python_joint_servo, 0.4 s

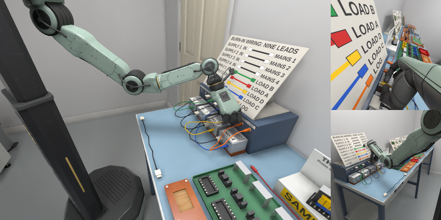R joints 58 43 66 -23 -84 71, 430 -668 110, 29 -6 -96, -58 -81 -12, 0, tips 22 43 129, 27 66 131, 8 54 76, -14 52 67. Torso joints 671. Base. Camera -209 -826 547, 64 55 -53, 63 -77 -4
arm.servo_j([1.011, 0.752, 1.146, -0.397, -1.466, 1.241])
arm.gripper.move(0.000)
arm.move_thumb(0.022, 0.043, 0.129)
arm.move_index(0.027, 0.066, 0.131)
arm.move_middle(0.008, 0.054, 0.076)
arm.move_ring(-0.014, 0.052, 0.067)
torso.move(0.671)
base.move(0.000, 0.000, 0.000)

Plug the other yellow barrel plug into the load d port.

arm.servo_j([1.010, 0.760, 1.128, -0.395, -1.456, 1.244])
arm.move_thumb(0.026, 0.062, 0.118)
arm.move_index(0.029, 0.047, 0.118)
arm.move_ring(-0.013, 0.052, 0.067)
